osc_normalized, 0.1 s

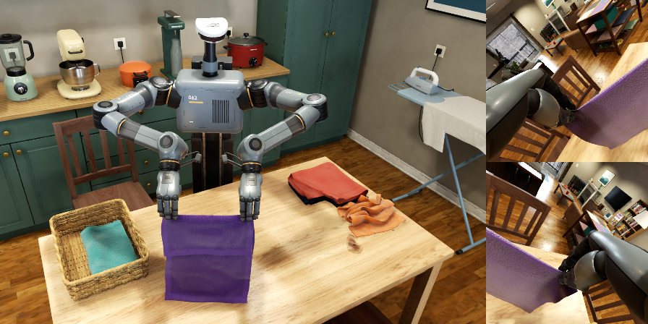R 702 -79 1104, 15 0 -99, 99 -1 15, 0, tips 16 36 125, 24 52 125, 6 52 125, -13 47 121. L 698 147 1101, 16 0 -99, -99 0 -16, 0, tips 15 -37 124, 24 -52 125, 6 -52 124, -13 -48 121. Base. Camera 1690 103 1915, -85 3 -53, 1 100 3

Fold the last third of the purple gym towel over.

[-0.068, 0.001, -0.051, -0.002, 0.011, -0.001, 1.00, 0.000, 0.000, 0.000, 0.000, 0.000, 0.000, 0.000, 0.000, 0.000, 0.000, 0.000, 0.000, -0.060, 0.003, -0.052, 0.000, 0.000, 0.000, 1.00, 0.000, 0.000, 0.000, 0.000, 0.000, 0.000, 0.000, 0.000, 0.000, 0.000, 0.000, 0.000, 0.000, 0.000, 0.000]
